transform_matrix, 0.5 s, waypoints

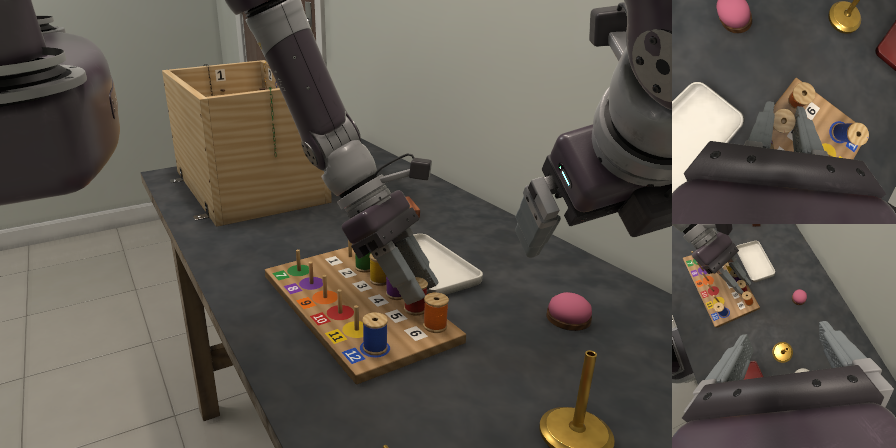R 480 -329 244, 39 56 -73, 92 -32 24, 94. L 478 -86 53, 29 -53 -80, -87 -50 1, 29. Camera 111 -629 441, 38 83 -41, 90 -43 -3
right matrix: 0.097 0.917 0.388 0.480 0.764 -0.318 0.561 -0.329 0.638 0.241 -0.731 0.244; gripper: 0.094
left matrix: 0.399 -0.868 0.295 0.478 -0.692 -0.496 -0.525 -0.086 0.602 0.006 -0.798 0.053; gripper: 0.029

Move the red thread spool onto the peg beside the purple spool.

right matrix: 0.097 0.917 0.388 0.481 0.764 -0.318 0.561 -0.329 0.637 0.242 -0.731 0.243
left matrix: 0.399 -0.868 0.295 0.478 -0.697 -0.496 -0.517 -0.087 0.596 0.000 -0.803 0.051; gripper: 0.048
